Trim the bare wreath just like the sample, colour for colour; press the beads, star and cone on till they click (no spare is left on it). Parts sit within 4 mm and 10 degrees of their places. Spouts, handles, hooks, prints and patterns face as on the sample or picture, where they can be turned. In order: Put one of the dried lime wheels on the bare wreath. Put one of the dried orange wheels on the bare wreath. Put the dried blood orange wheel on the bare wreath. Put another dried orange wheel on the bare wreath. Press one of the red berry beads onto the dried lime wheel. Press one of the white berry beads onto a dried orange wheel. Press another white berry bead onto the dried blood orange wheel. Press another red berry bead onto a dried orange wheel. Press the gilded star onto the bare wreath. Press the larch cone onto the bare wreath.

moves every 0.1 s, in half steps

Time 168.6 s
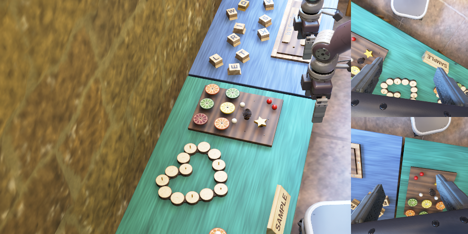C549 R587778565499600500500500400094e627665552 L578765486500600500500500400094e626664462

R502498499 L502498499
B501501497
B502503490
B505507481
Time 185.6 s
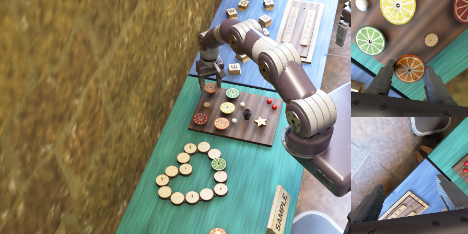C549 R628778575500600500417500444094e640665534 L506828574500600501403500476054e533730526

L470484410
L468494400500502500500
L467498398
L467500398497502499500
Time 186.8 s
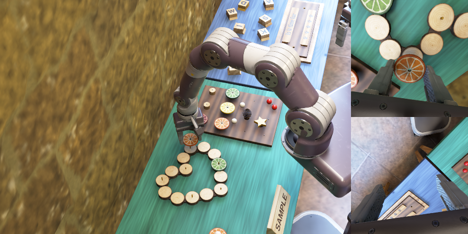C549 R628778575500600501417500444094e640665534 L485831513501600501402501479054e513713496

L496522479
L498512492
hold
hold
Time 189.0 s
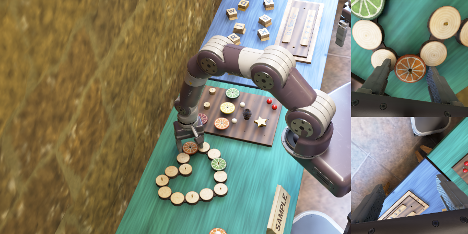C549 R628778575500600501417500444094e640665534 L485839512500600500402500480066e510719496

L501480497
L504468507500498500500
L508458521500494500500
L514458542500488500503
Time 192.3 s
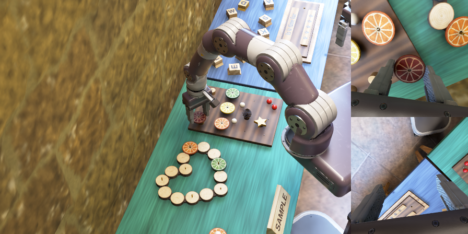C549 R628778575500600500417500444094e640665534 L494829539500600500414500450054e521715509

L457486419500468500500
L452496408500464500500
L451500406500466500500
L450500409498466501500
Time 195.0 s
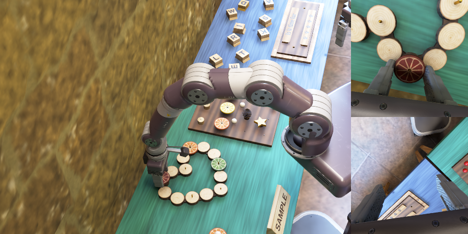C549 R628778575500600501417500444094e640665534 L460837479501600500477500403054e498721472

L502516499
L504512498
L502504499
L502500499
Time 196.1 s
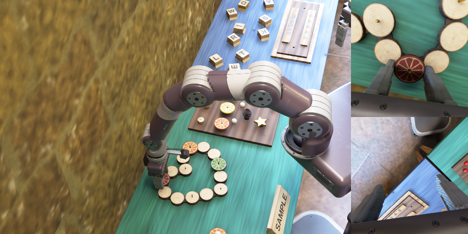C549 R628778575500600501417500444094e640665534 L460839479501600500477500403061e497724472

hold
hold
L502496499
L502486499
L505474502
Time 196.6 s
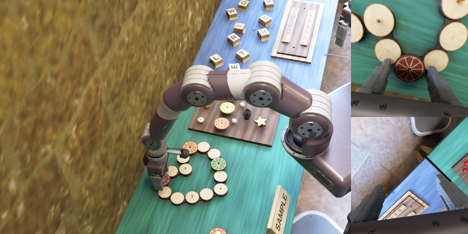C549 R628778575500600501417500444094e640665534 L460838479501600500477500403066e498723472

L515462512501502502500
L530458528500504500500
L547466546500506500500
L562476561500510500503
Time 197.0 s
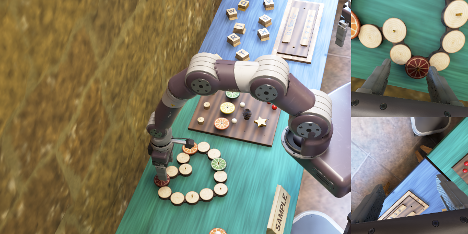C549 R628778575500600501417500444094e640665534 L466830485500600500475500403066e502714476

L568484569500512500500
L572490571502510499500
L571492570502510499500
L571492570499512498500
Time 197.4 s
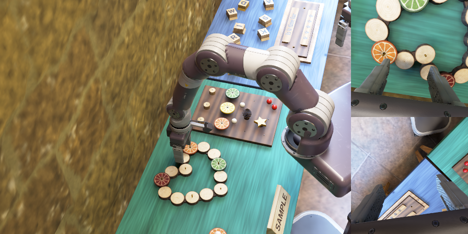C549 R628778575500600501417500444094e640665534 L481828501500600500467500406069e510709487

L571492570501512497500
L571494570502510499500
L572494571502510499500
L570494572502510499500
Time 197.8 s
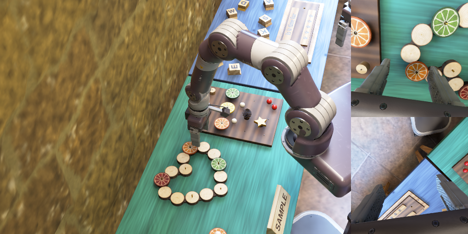C549 R628778575500600501417500444094e640665534 L497826516500600500459499409069e519706498

L569496571502510499500
L568498569502510499500
L559506560502510499500
L548516547501508497500
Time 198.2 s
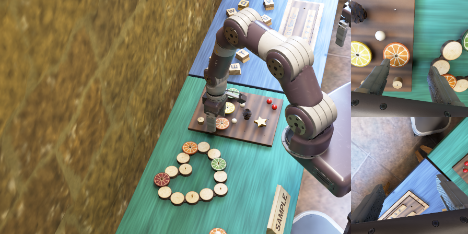C549 R628778575500600501417500444094e640665534 L511827531499600500452499412069e529707508

L530522528
L513520512502502499500
L504510503
hold
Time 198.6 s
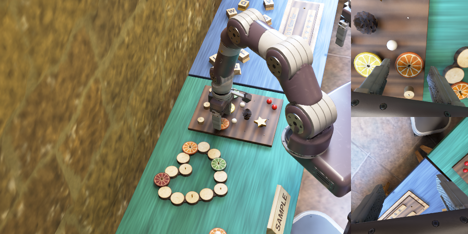C549 R628778575500600501417500444094e640665534 L515831535500600500450500413069e531710512

hold
hold
L500506500
L500514500
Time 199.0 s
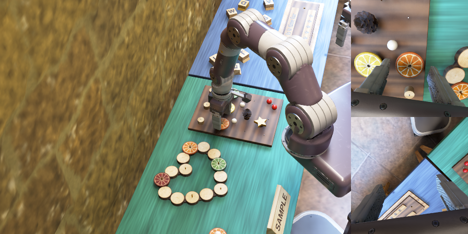C549 R628778575500600501417500444094e640665534 L515831535500600500450500413069e531711512

L499516498
L499514498
L501510497
L502504499
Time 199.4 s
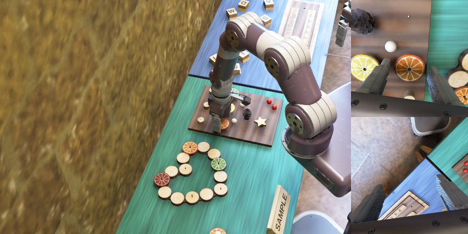C549 R628778575500600501417500444094e640665534 L515835535501600500450500413069e530714513

L502502499
hold
hold
L501498497500500500483
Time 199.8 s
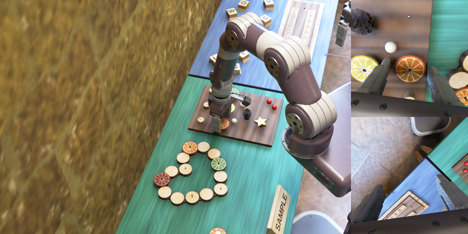C549 R628778575500600501417500444094e640665534 L515835536501600500450500413069e530714513

hold
hold
hold
L500496500
L500486500
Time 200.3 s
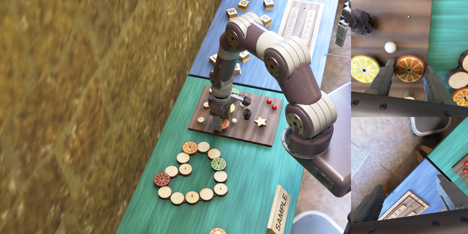C549 R628778575500600501417500444094e640665534 L515835536501600500450500413054e530714513

L500474496
L495466480500504500500
L487464460500506500500
L475472437500508500500
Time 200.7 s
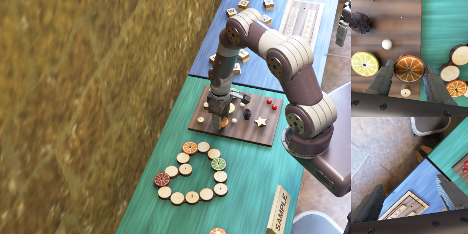C549 R628778575500600500417500444094e640665534 L513828531500600500448500414054e530708509

L468484418500510500500
L465494408500512500500
L465500403498512501500
L465502403498512501500
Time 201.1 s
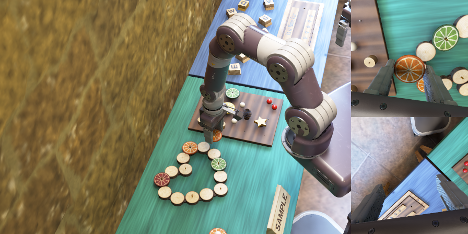C549 R628778575500600500417500444094e640665534 L506827512500600501441501419054e522704498

L464500406500512500500
L464500406500512500500
L463502404498512501500
L465502403498512501500
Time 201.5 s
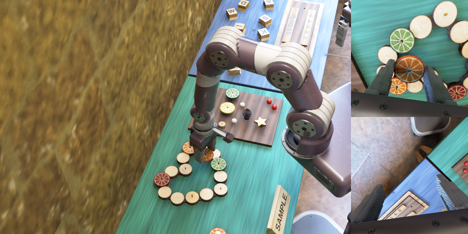C549 R628778575500600500417500444094e640665534 L497827492500600501434501425054e514703483

L466502405498512501500
L466504405498512501500
L467508407498512501500
L470514419498510501500
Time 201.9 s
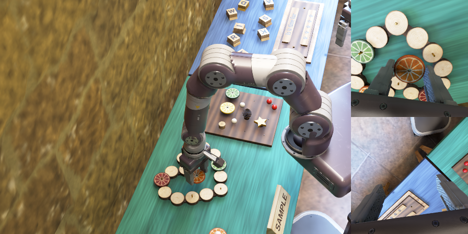C549 R628778575500600500417500444094e640665534 L489828471501600501427501432054e509705468

L477522436498508501500
L486524462498506501500
L494520483
L499510494
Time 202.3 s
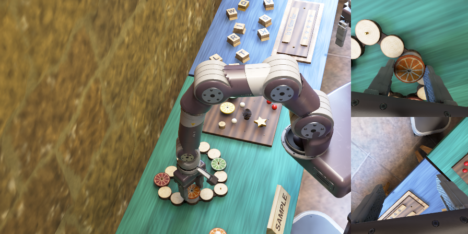C549 R628778575500600501417500444094e640665534 L486833462501600500424501435054e505710461

hold
hold
hold
L503504496
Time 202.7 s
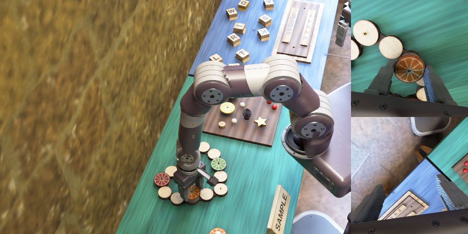C549 R628778575500600501417500444094e640665534 L486834462500600500424500435054e505710461

L502508495
L501510497
L502512499
L502514499
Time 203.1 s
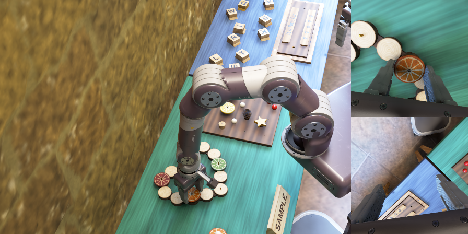C549 R628778575500600501417500444094e640665534 L486836461500600500424500435054e504712461

L502516499
L502512499
L502506499
hold
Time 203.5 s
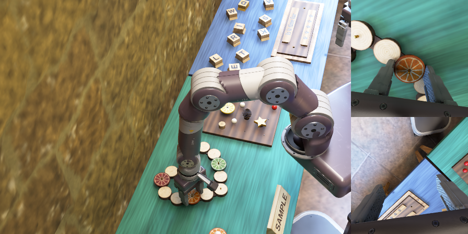C549 R628778575500600501417500444094e640665534 L486839461500600500424500435054e503715461

hold
L502500499500500500513
hold
hold
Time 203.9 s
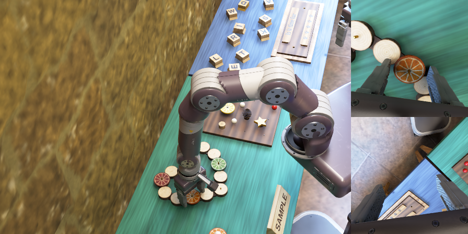C549 R628778575500600501417500444094e640665534 L486839461500600500424500435067e503715461

hold
L503490501
L503478501
L509468509
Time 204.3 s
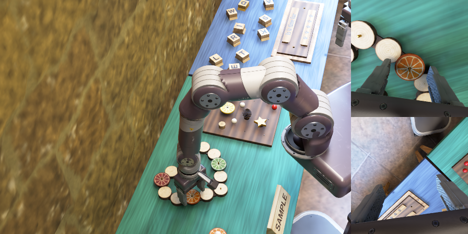C549 R628778575500600501417500444094e640665534 L486836461500600500424500435067e504713461

L522460522500502500500
L540462545
L558474567
L571486579500502500500
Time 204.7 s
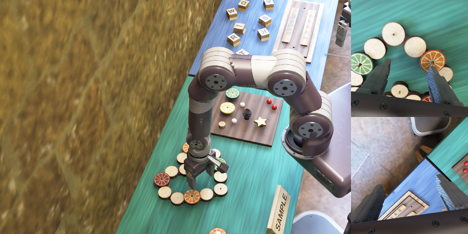C549 R628778575500600501417500444094e640665534 L496830473500600500424500436067e509706469

Re498500501 L572492580e543490568
Re500498500 L572494580500502500468e556494566
L574496581e560494566
Re503502496 L573496582502502499500e565500562
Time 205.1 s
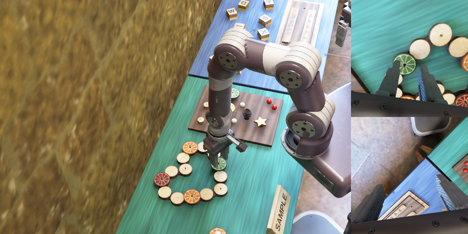C549 R628778575500600501417500444094e640665534 L509829489500600500423499437035e521704483

L572496580e560496562
L570496581500502500500e561498563
L569496584e566500561
L569494584500502500500e568500555
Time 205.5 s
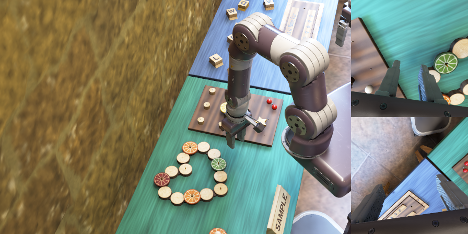C549 R628778575500600501417500444094e640665534 L527828510499600499422499438035e534703498

L572496580e563502554
L573496582502502499500e561504550
L573496582e561506546
L573498582501502497500e559508542
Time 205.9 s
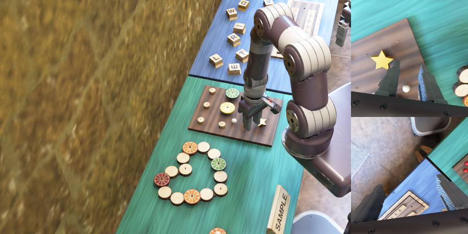C549 R628778575500600501417500444094e640665534 L541828525499600499421499439035e548704509

L571496583501504497500e555510542
L572496585e554512540
L572498585502502499500e552518537
Re501500497 L568506578e548526529
